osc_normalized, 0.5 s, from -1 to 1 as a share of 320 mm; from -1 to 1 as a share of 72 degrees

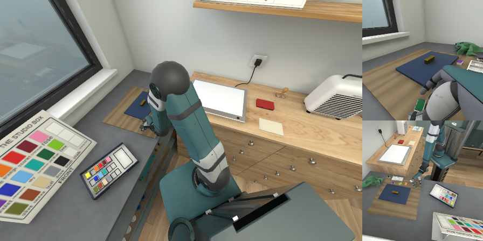R 510 218 44, 26 66 -71, 93 -36 0, 26, tips 15 18 124, 15 75 125, 7 43 74. Base. Camera 8 146 710, 54 -22 -81, -37 -93 0

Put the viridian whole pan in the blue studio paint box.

[0.017, -0.009, -0.053, -0.014, 0.006, 0.004, 0.62, 0.000, 0.016, 0.000, 0.001, -0.017, 0.000, 0.000, 0.000, 0.000, 0.000, 0.000, 0.000]
